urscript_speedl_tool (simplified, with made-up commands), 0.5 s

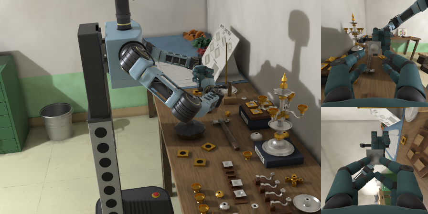R 168 756 1792, -14 0 99, 0 100 0, 17, tips 19 -16 130, 19 18 130, -19 6 127, -19 -7 127. L 182 774 1854, 14 0 -99, -99 0 -14, 40, tips 18 28 131, 19 -28 131, -19 -28 131, -19 28 131. Base. Camera 967, -3 45 89, 100 6 0

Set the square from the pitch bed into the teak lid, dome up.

right: speedl(in_tool([0.000, 0.000, 0.000, 0.00, 0.00, 0.00]), a=5)
right: rq_move(249)
right: set_thumb([0.000, 0.000, 0.000])
right: set_index([0.000, 0.000, 0.000])
right: set_middle([0.000, 0.000, 0.000])
right: set_ring([0.000, 0.000, 0.000])
left: speedl(in_tool([-0.001, 0.000, 0.060, 0.00, -0.02, 0.01]), a=5)
left: rq_move(164)
left: set_thumb([0.000, 0.000, 0.000])
left: set_index([0.000, 0.000, 0.000])
left: set_middle([0.000, 0.000, 0.000])
left: set_ring([0.000, 0.000, 0.000])
set_base([0.000, 0.000, 0.000])
